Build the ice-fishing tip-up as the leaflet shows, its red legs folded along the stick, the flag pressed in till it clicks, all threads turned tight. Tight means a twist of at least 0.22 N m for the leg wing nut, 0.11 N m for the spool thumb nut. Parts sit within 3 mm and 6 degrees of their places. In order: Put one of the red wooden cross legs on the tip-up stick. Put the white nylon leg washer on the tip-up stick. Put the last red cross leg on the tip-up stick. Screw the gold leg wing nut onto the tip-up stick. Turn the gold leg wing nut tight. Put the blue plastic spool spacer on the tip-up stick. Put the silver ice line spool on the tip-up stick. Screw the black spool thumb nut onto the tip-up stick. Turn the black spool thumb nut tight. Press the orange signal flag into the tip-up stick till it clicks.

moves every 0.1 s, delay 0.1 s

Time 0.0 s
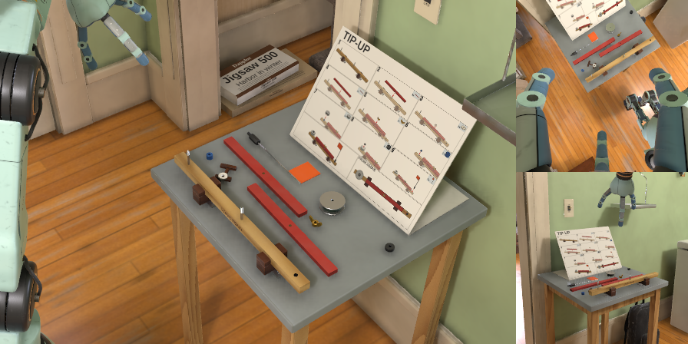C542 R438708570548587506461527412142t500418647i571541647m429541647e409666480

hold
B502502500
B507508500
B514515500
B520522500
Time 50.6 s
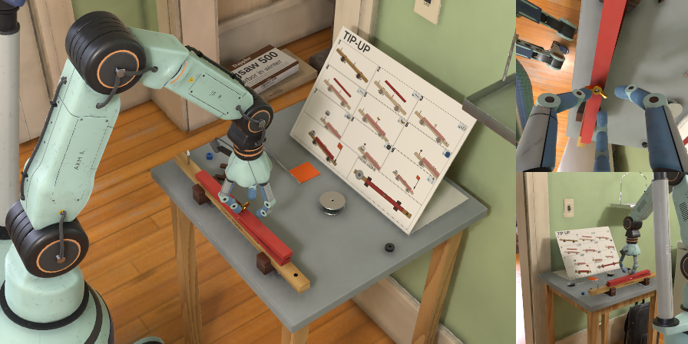C542 R496790546500600500591500541043t500472646i526515647m474515647e441670509

R504500522500481500500
R510500516500482500500
R514500510500482500500
R515500501500481500500t500505499
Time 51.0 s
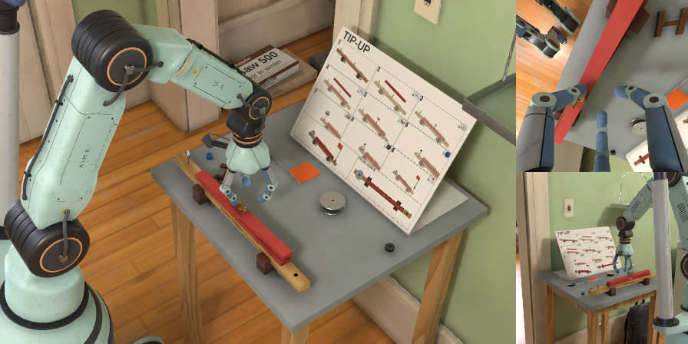C542 R497790553500600500578500563048t500465647i526515647m474515647e444672512

R513500494501481500500t500506499
R508500487501481500500t500506499
R499501483500481500500
R490501485500481500500
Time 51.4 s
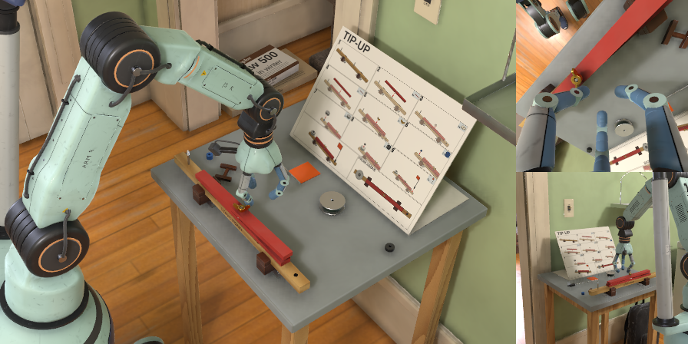C542 R502790552500600500556500583043t500472646i526515647m474515647e446673513

R483500488500481500500t500497501
R479500494499481500500t500495501
R477500501499481500500
R479500509500482500500t500495501
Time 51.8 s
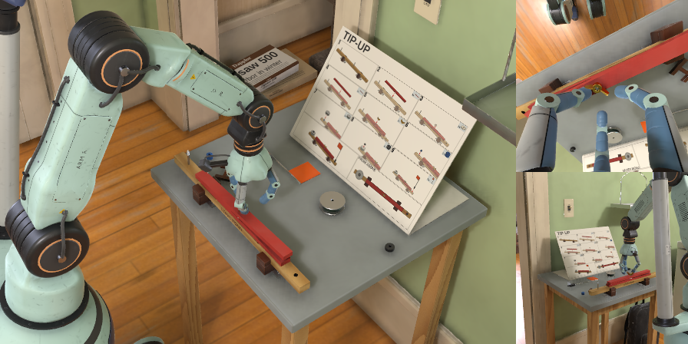C542 R496790547500600500530500595042t500473646i526515647m474515647e442671509

R484500515500482500500t500497501
R491500518500481500500
R498501518500481500500
R505501514500481501500t500503500
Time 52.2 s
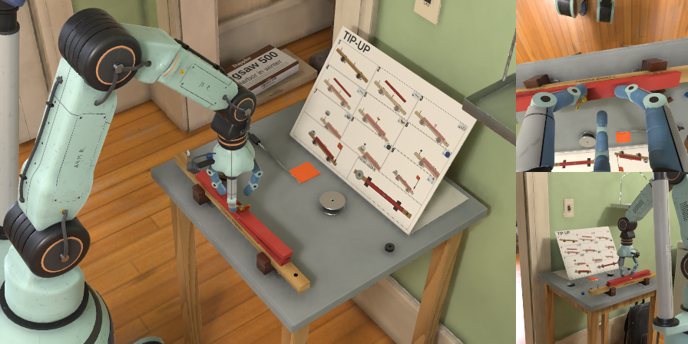C542 R489790552501600500501500600047t500465648i526515647m474515647e439670510

R511500509501482501500t500505499
R516500501501481500500t500506499
R515500493501481499500
R509500486501481499500t500501500
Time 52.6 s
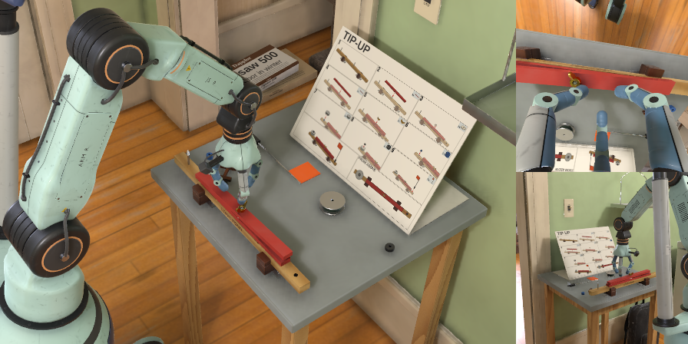C542 R492790556500600500473500596044t500470647i526515647m474515647e442672513

R502500481500481500500
R494500480500481500500t500497501
R487500481500481500500t500495501
R482500486499481500500
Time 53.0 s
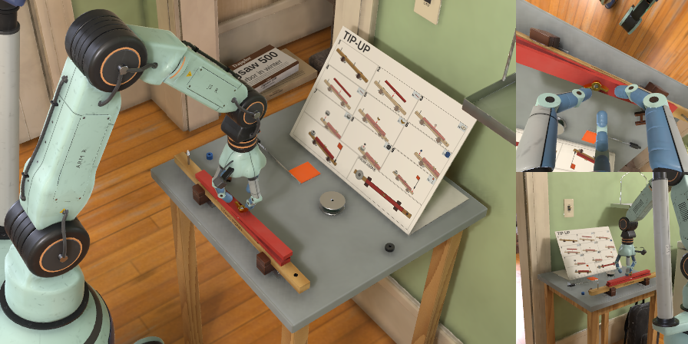C542 R493790549500600501446500584041t500474646i526515647m474515647e441670509

R479501493499482500500t500496500
R479500501500482500500
R482500507500481500500
R490500512500481500500
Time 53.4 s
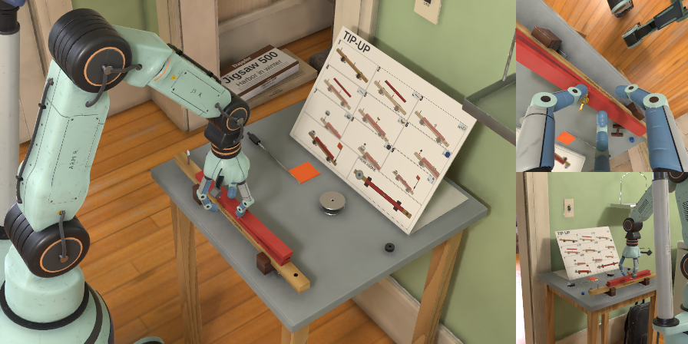C542 R484790546501600500422500562047t500466647i526515647m474515647e435668506

R497500514500481501500t500505499
R505500512500482501500t500506499
R511500510500483500500t500506499
R509500506500489500500
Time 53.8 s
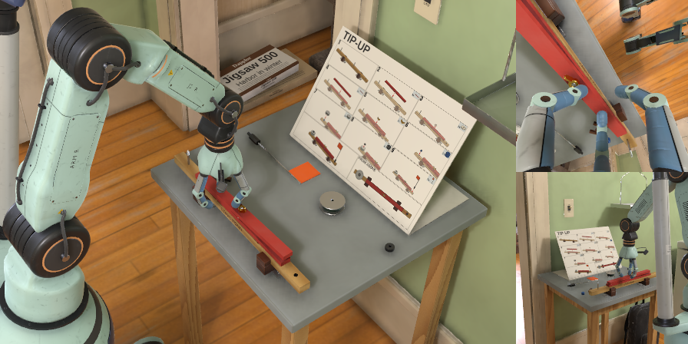C542 R483790550500600500409500541044t500469646i526515647m474515647e436668508

hold
Rt500498501
Rt500497501
R502500499500499500500t500496502
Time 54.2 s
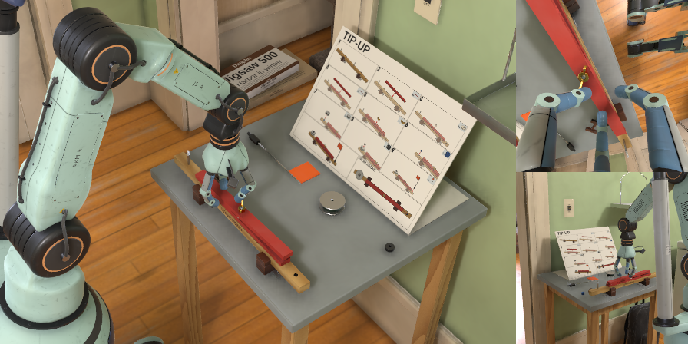C542 R485790552500600500405500532041t500474645i526515647m474515647e438669509

R508500496500492500500t500495502
R514501492500484500500t500494502
R514501488501481500500
R510500485501481500500t500494501
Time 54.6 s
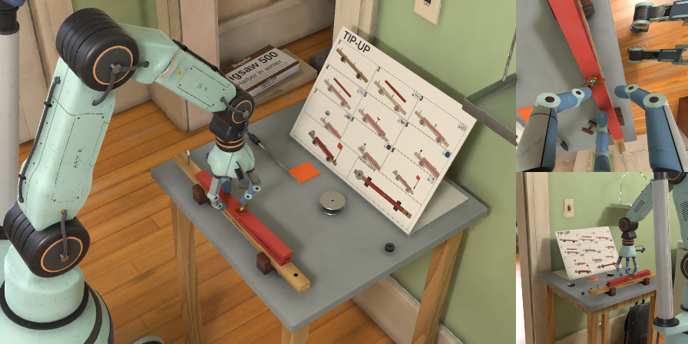C542 R489791549500600500401500512043t500471647i526515647m474515647e439669509

R504500484500482500500t500495501
R502500487499483500500
R505502496499489500500t500498500
R509504503
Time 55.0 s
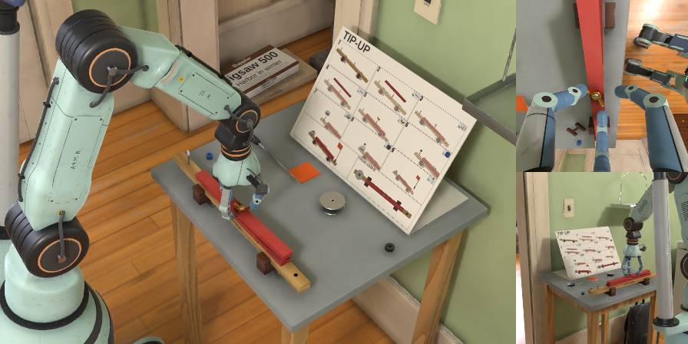C542 R491790544500600500401500490046t500466648i526515647m474515647e439669507

R508503504t500502499
Rt500503499
hold
Rt500502500
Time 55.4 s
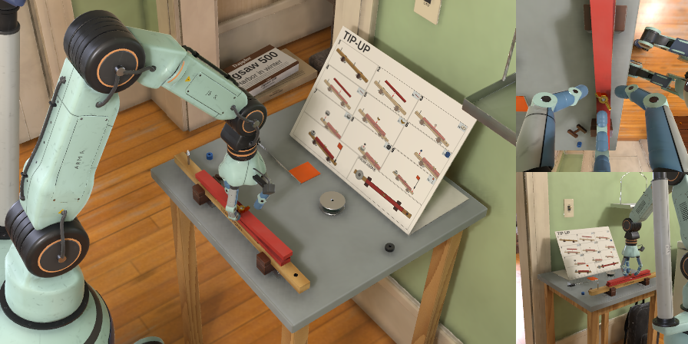C542 R493792545500600500401500488045t500468647i526515647m474515647e441670509

hold
hold
R500500500500492500500
R500500500500486500500t500505500i495497500m504497500
R500500500500490500500
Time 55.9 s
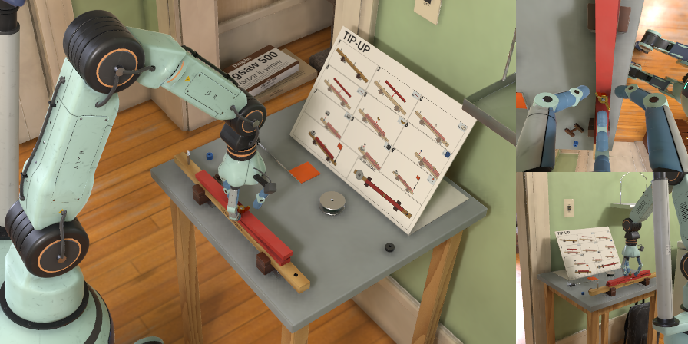C542 R493791545500600500402500480044t500470647i526515647m474515647e441670509

Rt500506500m504497500
Rt500505500i495497500m505498500
Rt500505500i495497500m505498500
Rt500505500i495497500m505498500
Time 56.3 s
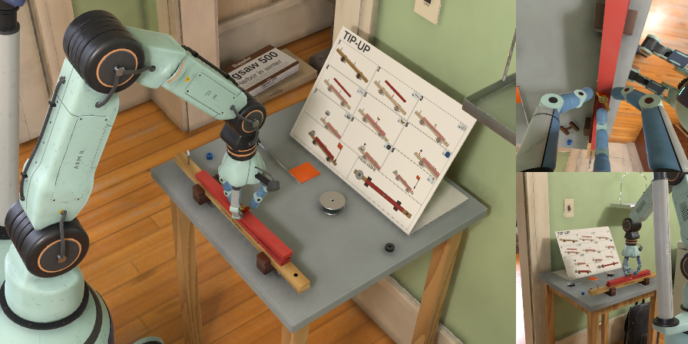C542 R493792545500600500403500475029t500478647i519511647m480512647e441670509

Rt500505500i495497500m505497500
Rt500505500i495497500m504497500
Rt500505500i495497500m505497500
Rt500505500i495497500m505497500
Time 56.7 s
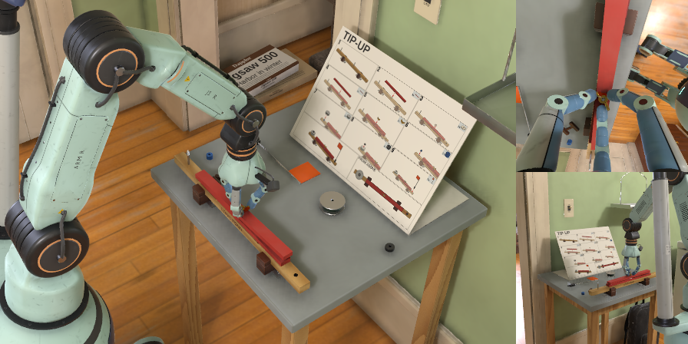C542 R493791545500600500403500475018t500483647i514509647m484509647e441670509

Rt500505500i499499500m505497500
Rt500506500m505497500
Rt500500499i500500499m505497500
Rt500503498i494496497m504498498
Rt500506497i489494495m508496495
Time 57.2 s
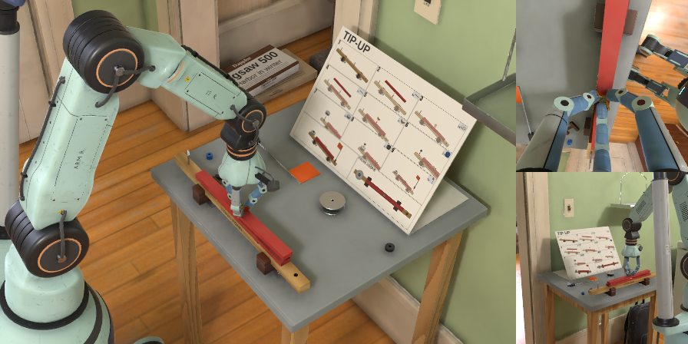C542 R493791545500600500403500475012t500487647i514508648m489506648e441670509

R500500500t500506498i490495496m506497496
R500500500500503500500t500505498m506497496
R500500500500521500500
R500500500500541499500
R501500499500550499500
